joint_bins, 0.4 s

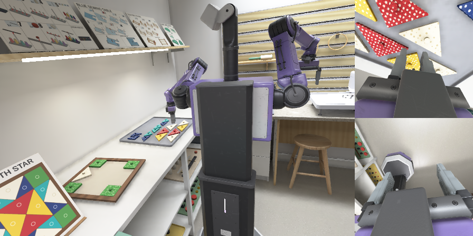R joints 162 -13 -27 98 45 -86 -4, 474 -346 323, 0 0 -100, 0 -100 0, 94. L joints 118 -6 -51 101 79 -63 51, 430 498 70, 0 0 -100, 95 33 0, 32. Torso joints 709. Base. Camera -834 -142 564, 86 41 -32, 40 -91 -11

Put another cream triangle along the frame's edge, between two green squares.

128 128 128 128 128 128 128 255 110 129 133 76 122 111 178 86 128 128 128 128
